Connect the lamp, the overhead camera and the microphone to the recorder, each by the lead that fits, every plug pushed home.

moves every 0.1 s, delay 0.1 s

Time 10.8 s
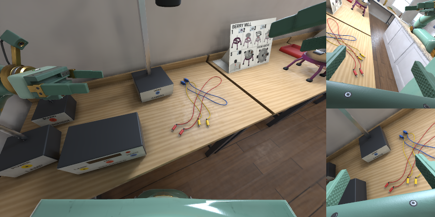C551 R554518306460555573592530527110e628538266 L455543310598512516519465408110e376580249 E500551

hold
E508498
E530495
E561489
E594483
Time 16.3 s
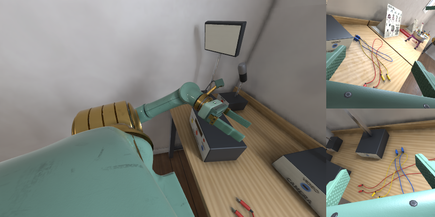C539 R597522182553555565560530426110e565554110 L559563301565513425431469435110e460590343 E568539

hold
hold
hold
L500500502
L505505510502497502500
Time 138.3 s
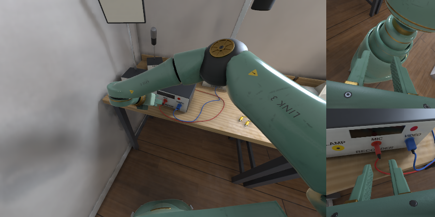C548 R492595347549569553586471457028e528525307 L420612223580559513526485405036e381521172 E495548

B484464450
B481459442
B479455437
B479454436
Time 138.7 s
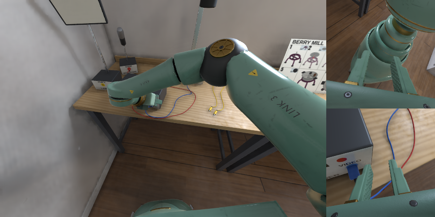C548 R491595347549569553586471457028e525525308 L420612223580559513526485405036e379521171 E495548

B480456439
B482461445
B485467453
B489475465
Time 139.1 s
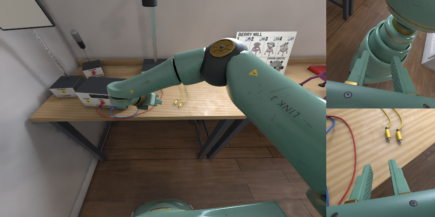C548 R491595347549569553586472458028e525525307 L419612223580559513526485405036e379521171 E495548

B494485479
hold
hold
hold
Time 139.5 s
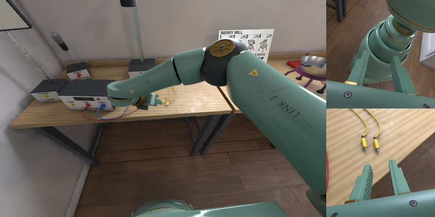C548 R491595347549569553586472458028e529525306 L419612223580559513526485405036e380521173 E495548

hold
hold
hold
hold
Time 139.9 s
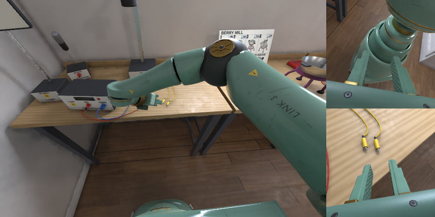C548 R491595347549569553586472458028e529525306 L419612223580559513526485405036e381521173 E495548

hold
hold
R503503511501499503500
R506506523501498506508
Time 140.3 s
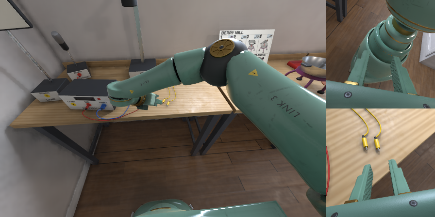C548 R491595348548569553586472458028e529525306 L420612223580559513526485405036e381521173 E495548

R512508534502497509500
R515509541503496512500
R514512539503495514500e533512510
R512515532502495513500e529511507
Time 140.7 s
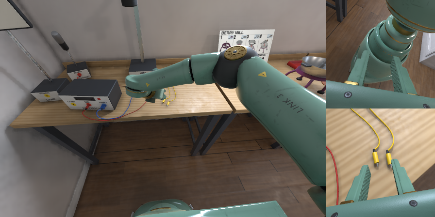C548 R496599363535574557591487461036e539530310 L420612223580559513526485405036e381521173 E495548

R507516520502496510500
R503516510502497507500
R501510503
hold
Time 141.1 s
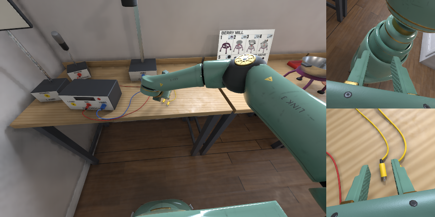C548 R499606371522577560594499466036e548535312 L420612223580559513526485405036e381521173 E495548

R500500500
hold
R500501499500500501486
R498507496
R497513492
